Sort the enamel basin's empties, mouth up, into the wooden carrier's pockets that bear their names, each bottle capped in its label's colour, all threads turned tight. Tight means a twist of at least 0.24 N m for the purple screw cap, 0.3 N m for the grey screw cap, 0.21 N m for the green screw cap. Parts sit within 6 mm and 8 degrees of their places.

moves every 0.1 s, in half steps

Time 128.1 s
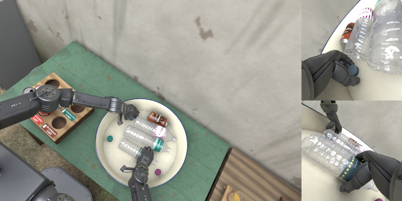C559 R538770322501594534546470583069t513498604i517579605m503579605r489581602l476580590e531700221 L521773375500600501406500465034t512484605i517438605m503437605r490437602l477437591e427710362

Rt500507500i500494500m500495500r500496500l500498501 Lt500496500i500505500m500504500r500505500l500506500
Rt500506500i500494500m500495500r500496500l500495501 Lt500496500i500505500m500504500r500505500l500505500
Rt500507500i500494500m500495500r500496500l500492501 Lt500496500i500505500m500504500r500505500l500505500
Rt500506500i500495500m500495500r500495500 Lt500501500i500501500m500504501r500505500l500504500
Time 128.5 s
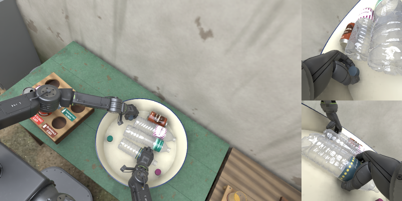C559 R538770322501594534546470583055t513504604i517572605m503572605r489576602l477573592e531701221 L521773375500600501406500465026t512481605i518443606m503442605r490444602l477445591e427710362

Rt500501500i501500500m500495500r500496500l500495500 Li500499500m500504501r500505500l500504500
Rt500502500i500499500m499500500r500495500l501500500 Lt501488497i500506498m500501499r500503500l500500501
Rt500514500i500494500m500498500r500493500l500499500 Lt502476494i500511497m500502498l500499500
Rt501526497i500488499m500496499 Lt501481495i500509498
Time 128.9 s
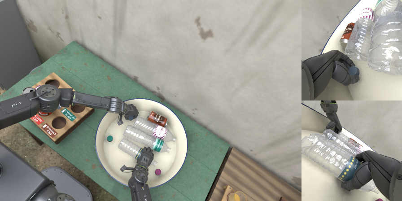C559 R538770322501594534546469583053t513505604i518571605m503571605r489570602l477571592e531701221 L521773375500600501406500465024t513479604i518443605m503442605r490448602l477447592e426710362

Rt501532495i500484499m501492499l500498500 Lt501482495i499511497m500505498
Rl500497500 Lt502482495i499513497m500507498
Rt500529494i499482498m500490499r501495499 Lt502482494i499513496
Rm500491498l500497500 Lt502481494
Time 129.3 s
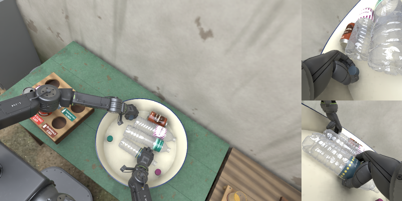C559 R538770322501594534546469583047t514510605i518569606m503569605r489569602l476568591e531701221 L521773375500600501406500465023t512478604i518443606m503442605r490448602l477446591e426710362

Rr500495499l500497500 Lt502480494i499513496
Rl501497500
Lt503479493i499514496
Lt503478493
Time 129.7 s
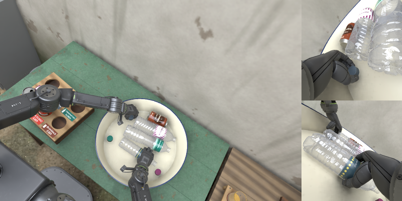C559 R538770322501594534546469583045t514510605i517568605m503568605r489568602l477567591e531701221 L521773375500600501406500465023t512478604i517443605m503442605r490448602l477446591e426710362

Rl500497500 Lt502483495i500511497m501505498
Lt500494499i500504499m500502499
Lt500501500i500499500m500499500r500499500
Lt500501500m500499500r500498500l500498500
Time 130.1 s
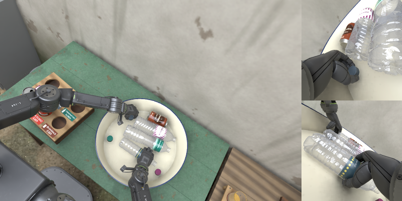C559 R538770322501594534546469583045t514511605i517568605m503568605r489567602l476566591e531701221 L521773375500600501406500465025t512479605i518442606m503441605r490448602l477446591e426710362

Rt498527493r501496500l500499500 Lt500502500i500498500m500498500r500497500l500497500
Lt500502500i500498500m500497500r500497500l500497500
Lt500506500i500495500m500495500r500493500l500493500
Lt500509500i500491500m500492500r500488500l500487500
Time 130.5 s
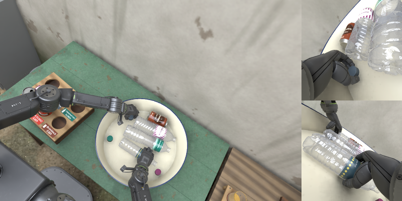C559 R538770322501594534546469583045t513511604i517568605m503568605r490568602l476567591e531701221 L521773375500600501406500465032t512483605i518439606m503438605r490443602l477442591e426710362

Li500493500m500494500r500488500
Ll500493500
hold
hold
Lm501500500
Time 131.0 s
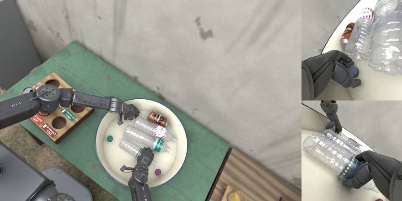C559 R538770322501594534546469583045t513511604i517568605m503568605r490568602l476567591e531701221 L521773375500600501406500465046t512490605i518432606m503432605r490432602l476430592e426710362

hold
Lt500499500
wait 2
L496468497503500496500
L496436497505502493500
L492400497510504489500
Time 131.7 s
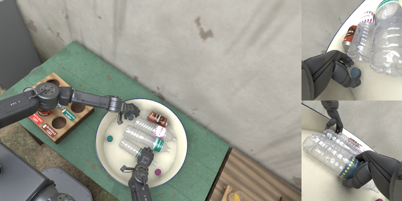C559 R538770322501594534546469583045t513511604i517568605m503568605r490568602l476567591e531701221 L522768375502600502406503465045t512489605i518432606m504432605r490432602l476430592e425709363

L490382496510504489500
L492390497505506495500
L498418502500506502500
L501482504493506507500
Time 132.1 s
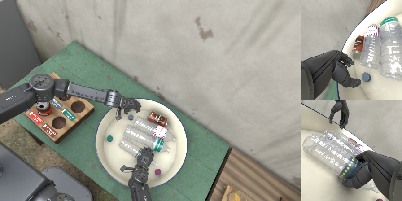C559 R538770322501594534546469583045t513511604i517568605m503568605r490568602l476567591e531701221 L521753375505600505406506468045t512489605i518432606m504432605r490432602l476430592e422702369

L503542505490504511500e526514474
L500576502491502509500e525532470
L498580500e521534471
L496556497
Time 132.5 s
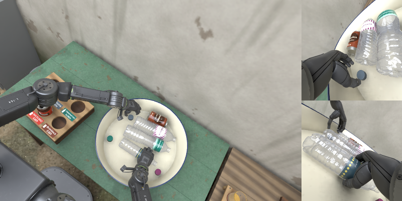C559 R538770322501594534546469583045t513511604i517568605m503568605r490568602l476567591e531700221 L522763375500600500405500469045t512489605i518432606m504432605r490432602l476430592e425705365

L496532499
hold
hold
hold
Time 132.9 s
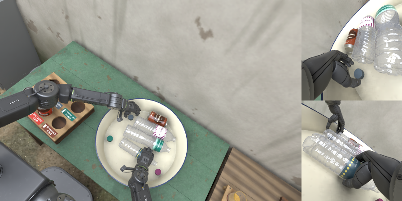C559 R538770322501594534546469583045t513511604i517568605m503568605r490568602l476567591e531700222 L521766375500600500405500469045t512489605i518432606m504432605r490432602l476430592e425707364

hold
Rt499527494i501485497m501493499r500496500l500497501 L496512497
L496524497
L496534497
L496536499
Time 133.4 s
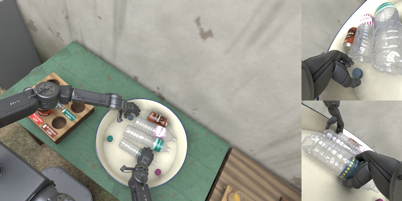C559 R538770322501594534546469583045t513510604i518567605m504567605r489567602l476567592e531700222 L521768375500600500405500469045t512489605i518432606m504432605r490432602l476430592e426708363

L496528499
L496520499500502500500
hold
hold
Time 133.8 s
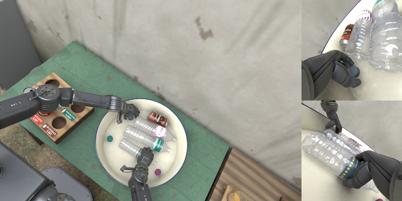C559 R538770322501594534546469583044t512510604i518567605m504567605r489567602l476567592e531700222 L521773375500600500405500469045t512489605i518432606m504432605r490432602l476430592e426710362

hold
Lt500497500i500503500m500503500r500503500l501503500
Lt500495500i500505500m500505500r500505500l501505500
Rm500494499r500495499l501498500 Li500505500m500505500r500505500l500505500
